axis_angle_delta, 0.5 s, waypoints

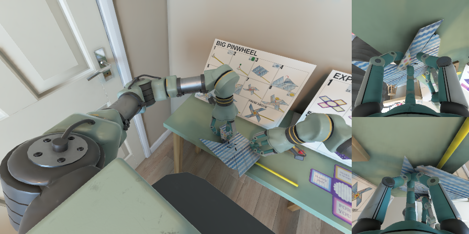R 548 20 22, -3 47 -88, -88 40 24, 0, tips 0 -5 146, 6 4 145, -6 4 147. L 506 139 53, -3 -29 -96, 100 7 -5, 33, tips 0 24 147, 22 -13 147, -21 -12 147. Base. Camera 87 51 579, 51 43 -75, 64 -77 0

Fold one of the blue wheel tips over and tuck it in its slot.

right position: -0.2 0.0 -0.3; rotation: -0.30 0.92 0.27 0.3; gripper: 0.7; thumb: 0.0 1.4 -0.7; index: -1.5 -0.9 -1.0; middle: 1.9 -1.2 -1.3
left position: 0.5 -0.8 -0.1; rotation: 0.84 0.51 -0.18 13.0; gripper: 3.1; thumb: 0.0 0.0 0.0; index: -0.3 0.2 -0.1; middle: 0.0 0.0 0.0
base: 0.0 0.0 0.0
